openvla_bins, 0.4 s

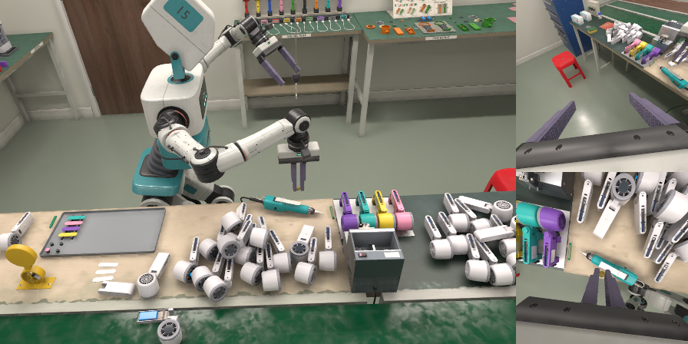R 137 49 1368, 6 78 62, -100 8 1, 13. L 128 -397 1656, 64 76 11, -52 54 -65, 128. Base. Camera 1752, -6 -79 -61

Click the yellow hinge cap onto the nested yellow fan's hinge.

128 128 128 128 128 128 19 128 128 128 128 128 128 255 216 128 130
